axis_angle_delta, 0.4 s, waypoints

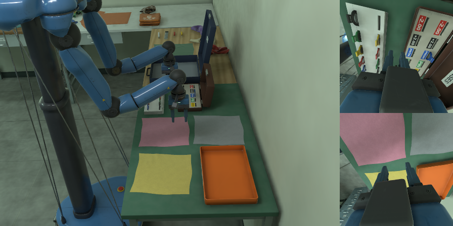R 489 -79 142, 0 1 -100, 100 1 0, 50. L 440 350 102, 1 0 -100, 100 0 1, 20. Base. Camera 505 -1400 1070, -4 83 -56, 100 1 -5

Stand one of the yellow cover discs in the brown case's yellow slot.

right position: 0.0 0.0 0.0
left position: -5.8 0.9 -1.7; rotation: 0.10 0.99 0.05 0.4
base: 0.0 0.0 0.0
